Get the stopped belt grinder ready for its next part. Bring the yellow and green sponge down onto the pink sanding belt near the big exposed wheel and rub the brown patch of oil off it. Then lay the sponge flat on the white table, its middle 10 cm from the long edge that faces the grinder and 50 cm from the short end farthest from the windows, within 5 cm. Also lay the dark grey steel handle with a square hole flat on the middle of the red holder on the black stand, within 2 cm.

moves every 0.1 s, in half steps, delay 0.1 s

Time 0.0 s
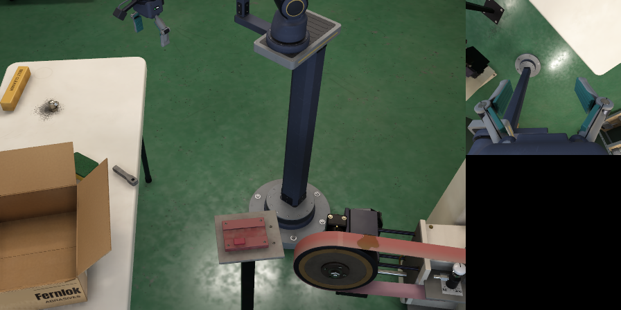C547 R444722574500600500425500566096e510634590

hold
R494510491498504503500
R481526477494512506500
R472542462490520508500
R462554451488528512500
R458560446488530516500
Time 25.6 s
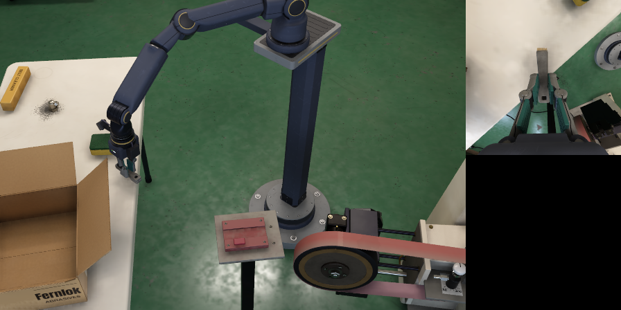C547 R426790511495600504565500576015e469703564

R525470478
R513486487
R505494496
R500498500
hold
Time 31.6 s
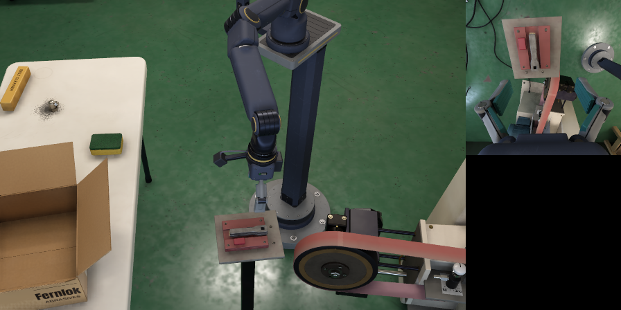C547 R514751455493600499490500600096e507683529

hold
hold
hold
hold
hold
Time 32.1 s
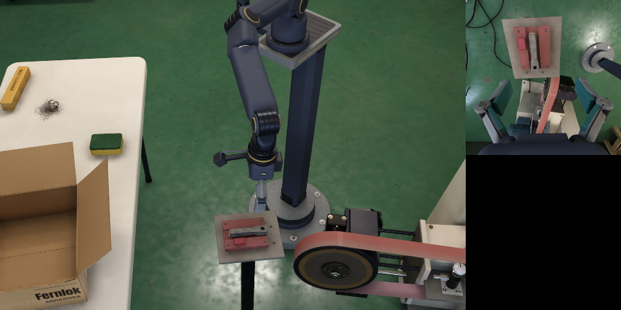C547 R514751455493600499490500600096e507683529

hold
hold
hold
hold
hold
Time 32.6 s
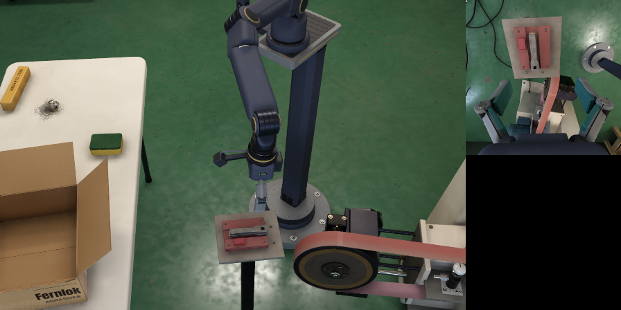C547 R514751455493600499490500600096e507683529

hold
hold
hold
hold
hold
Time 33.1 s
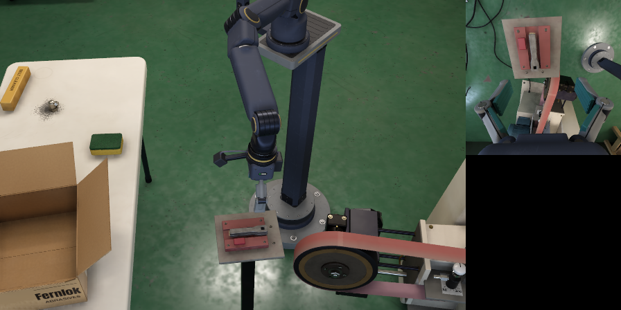C547 R514751455493600499490500600096e507683529

done
